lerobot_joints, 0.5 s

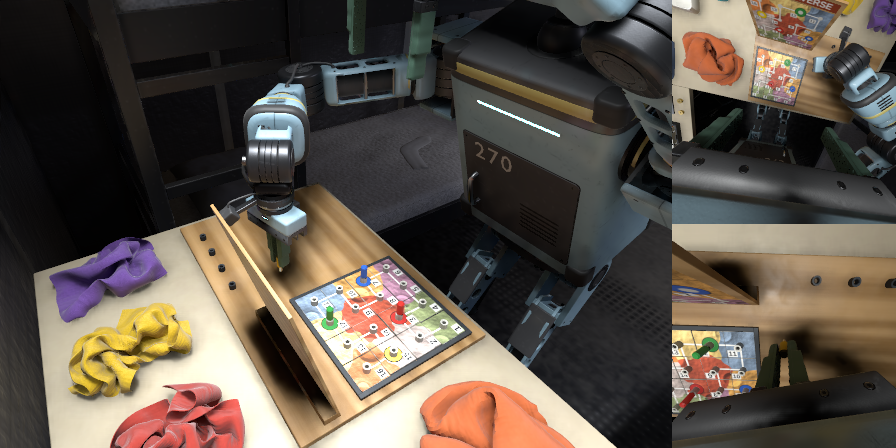R joints 105 31 -87 88 85 -89 43, 541 -155 88, 1 0 -100, 24 -97 0, 12. L joints 149 0 -82 58 121 -115 68, 432 -19 479, 0 0 -100, 0 -100 0, 110. Torso joints 455. Base. Camera 786 416 637, -43 -67 -61, -84 54 1
{"right_j1.pos": 104.7, "right_j2.pos": 30.6, "right_j3.pos": -87.4, "right_j4.pos": 87.6, "right_j5.pos": 84.6, "right_j6.pos": -89.2, "right_j7.pos": 42.8, "right_grip.pos": 11, "left_j1.pos": 148.8, "left_j2.pos": 0.0, "left_j3.pos": -81.5, "left_j4.pos": 57.9, "left_j5.pos": 120.8, "left_j6.pos": -115.3, "left_j7.pos": 67.9, "left_grip.pos": 100, "t1.pos": 454.9, "forward.pos": 0.0, "left.pos": 0.0, "turn_left.pos": 0.0}

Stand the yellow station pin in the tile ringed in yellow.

{"right_j1.pos": 104.2, "right_j2.pos": 15.2, "right_j3.pos": -88.0, "right_j4.pos": 89.8, "right_j5.pos": 83.9, "right_j6.pos": -90.3, "right_j7.pos": 60.4, "right_grip.pos": 6, "left_j1.pos": 148.7, "left_j2.pos": 0.2, "left_j3.pos": -81.6, "left_j4.pos": 58.1, "left_j5.pos": 120.8, "left_j6.pos": -115.2, "left_j7.pos": 67.9, "left_grip.pos": 100, "t1.pos": 455.6, "forward.pos": 0.1, "left.pos": 0.0, "turn_left.pos": 0.0}
